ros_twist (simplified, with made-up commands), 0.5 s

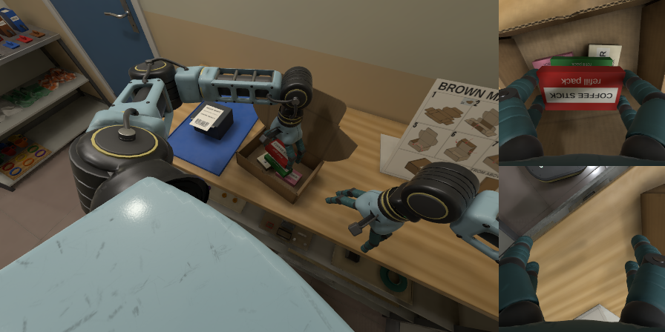R 384 -21 959, 3 13 -99, 23 96 13, 112, tips 18 -66 131, 19 66 131, -19 66 131, -19 -66 131. L 416 241 956, 0 0 -100, 10 99 0, 89, tips 18 51 131, 19 -54 132, -19 -54 132, -19 52 132. Base. Head 47 57. Camera 102 52 1427, 37 39 -84, 73 -69 0

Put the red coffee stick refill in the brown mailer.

right_twist: {linear: {x: 0.000, y: 0.000, z: 0.000}, angular: {x: 0.00, y: 0.00, z: 0.00}}
right_gripper: {position: 0.111}
right_thumb: {thumb_x: 0.000, thumb_y: 0.000, thumb_z: 0.000}
right_index: {index_x: 0.000, index_y: 0.000, index_z: 0.000}
right_middle: {middle_x: 0.000, middle_y: 0.000, middle_z: 0.000}
right_ring: {ring_x: 0.000, ring_y: 0.000, ring_z: 0.000}
left_twist: {linear: {x: 0.000, y: -0.001, z: -0.060}, angular: {x: 0.00, y: 0.00, z: 0.00}}
left_gripper: {position: 0.074}
left_thumb: {thumb_x: 0.000, thumb_y: 0.000, thumb_z: 0.000}
left_index: {index_x: 0.000, index_y: 0.000, index_z: 0.000}
left_middle: {middle_x: 0.000, middle_y: 0.000, middle_z: 0.000}
left_ring: {ring_x: 0.000, ring_y: 0.000, ring_z: 0.000}
cmd_vel: {linear: {x: 0.000, y: 0.000}, angular: {z: 0.000}}
head: {pan: 0.00, tilt: 0.00}
